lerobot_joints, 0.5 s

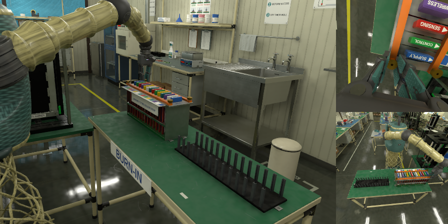R joints 113 -12 37 49 -31 -70 143, 914 188 215, -1 1 -100, -97 24 1, 20. Torso joints 670. Base. Camera -84 -1080 538, 65 69 -32, 73 -68 4
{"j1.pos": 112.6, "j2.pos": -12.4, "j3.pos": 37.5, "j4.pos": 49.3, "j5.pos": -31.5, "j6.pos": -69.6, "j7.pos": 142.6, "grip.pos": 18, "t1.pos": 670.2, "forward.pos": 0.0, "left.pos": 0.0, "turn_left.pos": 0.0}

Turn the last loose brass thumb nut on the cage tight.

{"j1.pos": 112.8, "j2.pos": -12.4, "j3.pos": 37.3, "j4.pos": 49.4, "j5.pos": -31.2, "j6.pos": -69.7, "j7.pos": 143.4, "grip.pos": 27, "t1.pos": 670.3, "forward.pos": 0.0, "left.pos": 0.0, "turn_left.pos": 0.0}
